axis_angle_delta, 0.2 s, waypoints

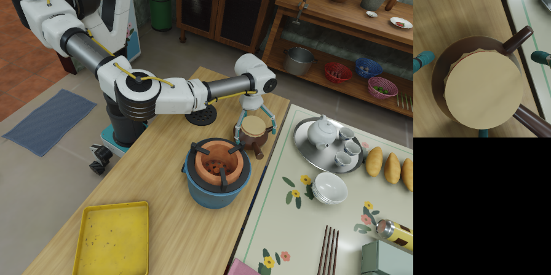R 642 103 812, 23 11 -97, 70 -71 9, 155, tips 0 -83 199, 72 43 200, -72 44 200. Camera 750 -540 1539, -26 55 -80, 84 53 9

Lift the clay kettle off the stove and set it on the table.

position: -0.2 -1.3 5.5; rotation: 0.26 0.14 -0.95 5.0; gripper: 17.5; thumb: 0.0 -1.5 0.0; index: 1.1 0.6 0.0; middle: -1.2 0.5 0.0
